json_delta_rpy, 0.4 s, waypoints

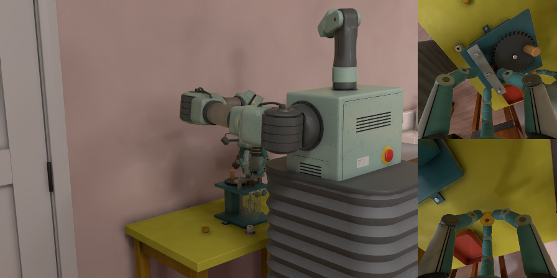R 593 -238 45, 0 0 -100, 53 -85 -1, 22, tips 0 -19 146, 17 9 146, -16 9 147. L 468 -83 181, 0 0 -100, 100 -1 0, 42, tips 0 29 146, 25 -15 147, -25 -15 147. Base. Camera -829 1146 661, 76 -62 -20, -63 -77 -3

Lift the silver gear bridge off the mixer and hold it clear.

{"right": {"position": {"x": 1.4, "y": -0.7, "z": -18.1}, "rotation": {"roll": -0.1, "pitch": -0.3, "yaw": -0.5}, "grip": 0.05, "thumb": {"thumb_x": 0.0, "thumb_y": 6.0, "thumb_z": -3.0}, "index": {"index_x": -6.0, "index_y": -5.0, "index_z": -3.0}, "middle": {"middle_x": 7.0, "middle_y": -5.0, "middle_z": -4.0}}, "left": {"position": {"x": -0.1, "y": -0.3, "z": -16.8}, "rotation": {"roll": -0.1, "pitch": -0.2, "yaw": 0.0}, "grip": 0.19, "thumb": {"thumb_x": 0.0, "thumb_y": -6.4, "thumb_z": 0.0}, "index": {"index_x": -8.0, "index_y": 4.7, "index_z": 0.0}, "middle": {"middle_x": 7.5, "middle_y": 4.9, "middle_z": 0.0}}, "base": {"forward": 0.1, "left": 0.0, "turn_left": 0.0}}
